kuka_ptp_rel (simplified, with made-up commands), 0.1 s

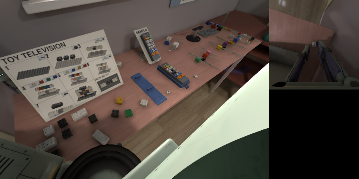R joints -49 107 100 60 70 90 -116, 840 212 58, 0 0 -100, 96 29 0, 24. Torso joints 532. Base. Camera 218 -44 496, 51 -37 -78, -58 -81 0

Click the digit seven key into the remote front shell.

PTP_REL {A1 -0.07, A2 -0.17, A3 0.09, A4 0.18, A5 0.10, A6 -0.22, A7 -0.07}
